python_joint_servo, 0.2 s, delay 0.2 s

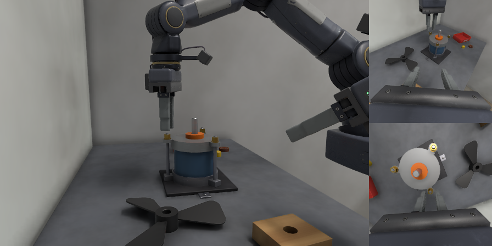R joints 15 43 15 72 -33 68 -135, 573 -296 139, 0 0 -100, 58 81 0, 23. L joints 22 43 41 123 -42 -7 -23, 443 -35 157, 35 -77 -53, -91 -41 0, 56. Torso joints 486. Base. Camera 790 266 235, -42 -90 -15, -91 42 -1
right.servo_j([0.259, 0.751, 0.262, 1.252, -0.571, 1.187, -2.363])
right.gripper.move(0.023)
left.servo_j([0.376, 0.753, 0.712, 2.151, -0.733, -0.120, -0.400])
left.gripper.move(0.056)
torso.move(0.486)
base.move(0.000, 0.000, 0.000)

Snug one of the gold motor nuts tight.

right.servo_j([0.263, 0.758, 0.260, 1.261, -0.574, 1.171, -2.358])
